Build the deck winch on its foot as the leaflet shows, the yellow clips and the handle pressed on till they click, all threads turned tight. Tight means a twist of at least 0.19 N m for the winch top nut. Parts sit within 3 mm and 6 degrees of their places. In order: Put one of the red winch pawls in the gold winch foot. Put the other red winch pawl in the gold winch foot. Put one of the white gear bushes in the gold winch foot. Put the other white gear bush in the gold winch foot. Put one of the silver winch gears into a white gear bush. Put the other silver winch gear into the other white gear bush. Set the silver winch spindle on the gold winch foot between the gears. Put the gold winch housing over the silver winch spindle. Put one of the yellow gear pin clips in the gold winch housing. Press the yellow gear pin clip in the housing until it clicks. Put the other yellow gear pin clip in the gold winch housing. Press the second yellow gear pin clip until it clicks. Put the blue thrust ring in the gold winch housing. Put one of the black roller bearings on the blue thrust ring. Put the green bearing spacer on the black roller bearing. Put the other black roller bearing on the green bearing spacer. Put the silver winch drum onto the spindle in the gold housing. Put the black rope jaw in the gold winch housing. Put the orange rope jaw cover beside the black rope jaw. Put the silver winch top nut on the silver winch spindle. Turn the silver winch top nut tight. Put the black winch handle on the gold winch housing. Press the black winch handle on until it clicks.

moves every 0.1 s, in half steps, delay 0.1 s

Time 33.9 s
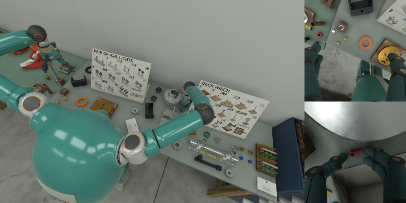C555 R579735403508600497556497583031t500476646i512524647m488524647e570643338 L378674422500600501600500505126t500575645i512426647m488426647e318629380

Rt500499500
Rt500501500i500498501
Rt500503501
Rt500502501
Rt500502501i500498501
Rt500504500i500498501
Rt500505499i500497500
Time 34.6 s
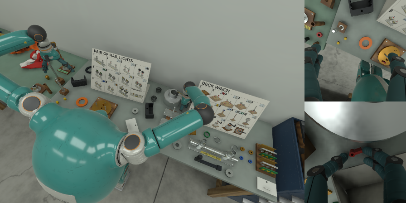C555 R579735403508600497556498583029t500477647i512522648m488524647e570643338 L378674422500600501600500505126t500575645i512426647m488426647e318629380

Rt500507498i500496500
Rt500503499i500497499
Rt500500499
R501502498498498499500t500499500
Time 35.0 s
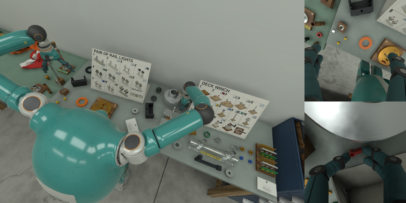C555 R579735403509600498556497582023t500482645i512521648m488524647e570642338 L378674422500600501600500505126t500575645i512426647m488426647e318629380

Rt500498500
R500502500
hold
Rt500501500i500498500
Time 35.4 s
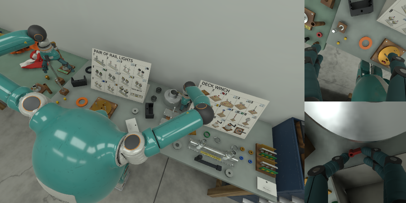C555 R579735403509600497556497583025t500480646i512520648m488524647e570643338 L378674422500600501600500505126t500575645i512426647m488426647e318629380

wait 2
Rt500502500
hold
R500498500t500503500
R500484500t500503499
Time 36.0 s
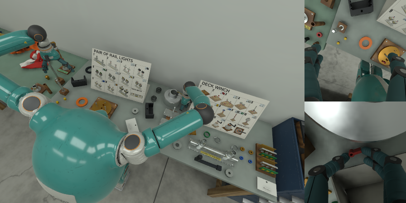C555 R579735403509600497556497583024t500481646i512520648m488524647e570643338 L378674422500600501600500505126t500575645i512426647m488426647e318629380

R500470500
R500474500
Rt500501499i500497500
Rt500499499
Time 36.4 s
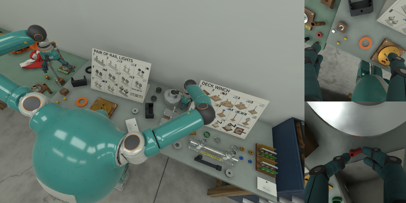C555 R579731403509600497556497583023t500482645i512520648m488524647e570640337 L378673422500600501600500505126t500575645i512426647m488426647e318629380

Rt500498499i500496499
R499496502t500498500
R496472500500502500500t500499501
R489444500500508500500e497466490
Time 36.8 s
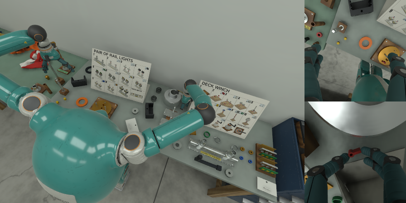C555 R579730403509600497556498583025t500480645i512519648m488524647e570640337 L378674422500600501600500505126t500575645i512426647m488426647e318629380

R472424500502524501500e494454487
R451418499502540501500e492452488
R427424501502550501500
R409446498499554502500
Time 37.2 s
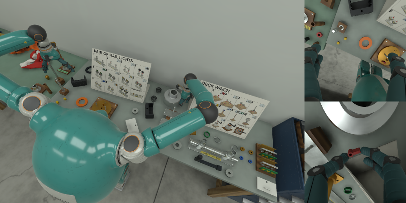C555 R573716403508600497569497573025t500479646i512518648m488524647e569632334 L378673422500600501600500505126t500575645i512426647m488426647e318629379

R398464499502554501500
R391478500502552501500
R389490500502552501500e474472529
R389496500500554500500
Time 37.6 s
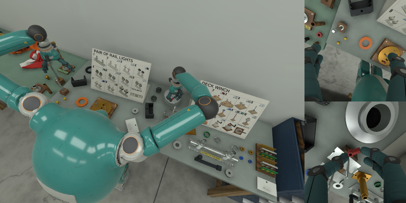C555 R552707403507600495591496541025t500479646i512518648m488524647e566625336 L378674422500600501600500505126t500575645i512426647m488426647e318629380

R389496501500554500500
R388496503502554501500
R390496504502554501500e457480546
R388494508502554501500e447476551
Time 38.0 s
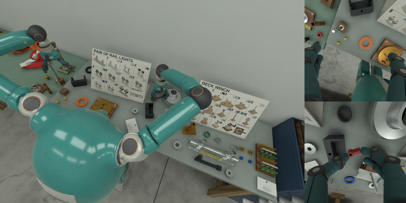C555 R528706402505600493600495503025t500479646i512518648m488524647e558620345 L378674422500600501600500505126t500575645i512426647m488426647e318629380

R389492512500554500500e443478551
R389490517500554500500e438484554
R391490517500554500500e433482550
R390490515500550500500e428482546
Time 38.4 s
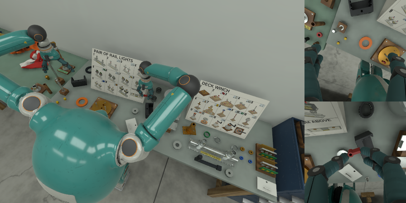C555 R505704405504600492593494464025t500479646i512518648m488524647e546616356 L378674422500600501600500505126t500575645i512426647m488426647e318629380

R390486510502538501500e427486541
R389488506502524501500e427488537
R394492505500512500500e425492534
R399490503e427496531
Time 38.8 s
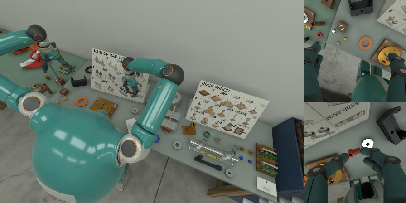C555 R481702407502600492579493440025t500479646i512518648m488524647e530612365 L378674422500600501600500505126t500575645i512426647m488426647e318629380

R415490500e439498522
R436494500e453502517
R466498500e476500508
R489500500
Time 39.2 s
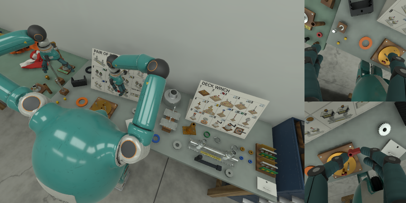C555 R462700407502600491578493438025t500479646i512518648m488524647e516612371 L378674422500600501600500505126t500575645i512426647m488426647e318629379

hold
hold
hold
hold
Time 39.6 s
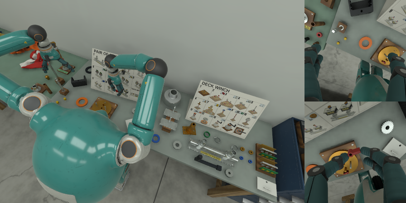C555 R461700407502600492578493438025t500479646i512518648m488524647e515612371 L378673422500600501600500505126t500575645i512426647m488426647e318629380

B495500500
B483499499
B468499498
B456500497
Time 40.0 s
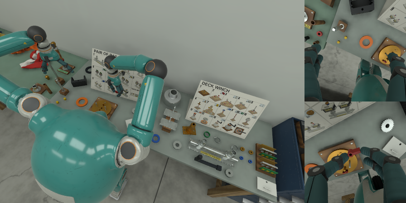C555 R460701404502600491578493438025t500479646i512518648m488524647e515612368 L377674419500600500600500505126t500575645i512426647m488426647e317629377

B453500497
B461500497
B476500498
hold
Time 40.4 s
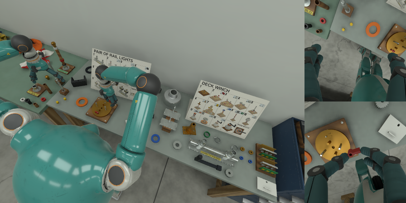C555 R453700385502600492578493437025t500479646i512518648m488524647e508612351 L370673400500600501600500504126t500575645i512426647m488426647e311629361

hold
hold
hold
hold
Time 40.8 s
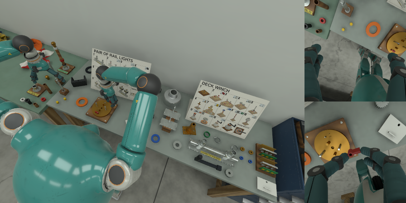C555 R454701386502600491578493437025t500479646i512518648m488524647e508612349 L371674402500600500600500504126t500575645i512426647m488426647e311629360

hold
hold
hold
hold
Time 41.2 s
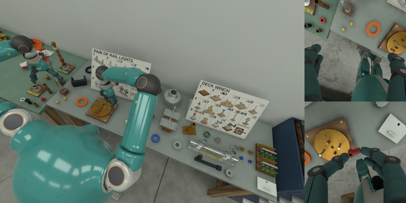C555 R454700386502600491578493437025t500479646i512518648m488524647e508612349 L371674401500600501600500504126t500575645i512426647m488426647e311629360

hold
R489518513
R477536528
R467554539
